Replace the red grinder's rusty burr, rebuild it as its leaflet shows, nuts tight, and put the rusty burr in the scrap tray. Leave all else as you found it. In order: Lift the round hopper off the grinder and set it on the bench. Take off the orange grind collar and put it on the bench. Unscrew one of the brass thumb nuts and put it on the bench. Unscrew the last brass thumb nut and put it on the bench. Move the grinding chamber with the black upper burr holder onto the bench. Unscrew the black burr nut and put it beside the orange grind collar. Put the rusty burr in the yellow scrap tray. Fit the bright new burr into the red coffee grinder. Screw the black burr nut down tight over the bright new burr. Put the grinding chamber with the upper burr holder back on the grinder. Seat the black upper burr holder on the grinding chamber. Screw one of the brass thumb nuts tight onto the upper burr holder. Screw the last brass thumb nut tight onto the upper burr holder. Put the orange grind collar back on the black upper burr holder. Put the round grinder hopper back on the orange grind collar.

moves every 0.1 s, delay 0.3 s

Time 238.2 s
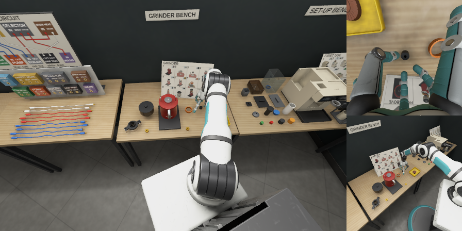C555 R558739444500600500444500583046t500469646i613464629m518525646r482525647l387464629e543615364

hold
hold
R499498499
hold
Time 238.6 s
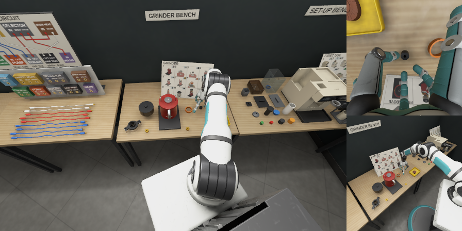C555 R557739444500600500444500583046t500469646i613464629m518525646r482525647l387464629e543615364

hold
hold
R499508499t500503500m498498500r502497499
R498517499t500501500i499500500m499499500r502498499
